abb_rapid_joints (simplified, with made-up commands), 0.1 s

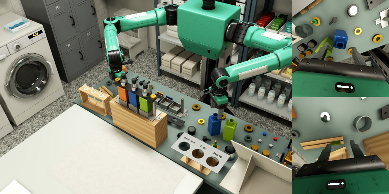R joints 90 38 -88 88 -90 91 -119, 656 -208 114, 0 1 -100, 20 98 1, 60. L joints 122 59 -125 107 -77 79 6, 551 356 151, 0 0 -100, -59 -81 0, 72. Torso joints 618. Base. Camera 1535 810 1162, -56 -52 -65, -64 77 -7
T_ROB_R: MoveAbsJ [89.6,38.1,-88.3,87.9,-90.0,90.8,-118.8], v10, fine, tool0;
T_ROB_R: g_MoveTo 60.0;
T_ROB_L: MoveAbsJ [122.1,59.1,-124.8,107.1,-76.5,79.2,5.7], v10, fine, tool0;
T_ROB_L: g_MoveTo 72.0;
Set_torso [618.3];
Set_base [0.0,0.0,0.0];

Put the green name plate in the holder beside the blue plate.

T_ROB_R: MoveAbsJ [88.1,39.1,-88.8,84.2,-91.4,89.1,-122.8], v300, fine, tool0;
T_ROB_L: MoveAbsJ [122.1,59.1,-124.8,107.1,-76.5,79.3,5.7], v10, fine, tool0;
